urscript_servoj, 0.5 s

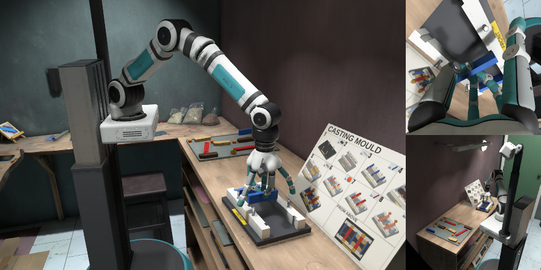R joints 41 47 83 1 51 -147, 528 -410 94, 0 1 -100, -27 96 1, 9, tips 0 -12 147, 95 -30 144, 7 11 145, -7 10 146, -89 -29 145. Torso joints 713. Base. Camera 294 -1234 584, 6 94 -33, 100 -7 -3
servoj([0.7229, 0.8154, 1.4436, 0.0097, 0.8849, -2.5700])
rq_move(241)
set_thumb([0.000, -0.012, 0.147])
set_index([0.095, -0.030, 0.144])
set_middle([0.007, 0.011, 0.145])
set_ring([-0.007, 0.010, 0.146])
set_little([-0.089, -0.029, 0.145])
set_torso([0.713])
set_base([0.000, 0.000, 0.0000])

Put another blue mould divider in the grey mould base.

servoj([0.7204, 0.8214, 1.4523, 0.0061, 0.8629, -2.5629])
rq_move(255)
set_thumb([0.000, 0.002, 0.139])
set_index([0.099, -0.032, 0.140])
set_middle([0.005, 0.002, 0.140])
set_ring([-0.005, 0.000, 0.141])
set_base([0.000, 0.000, -0.0002])
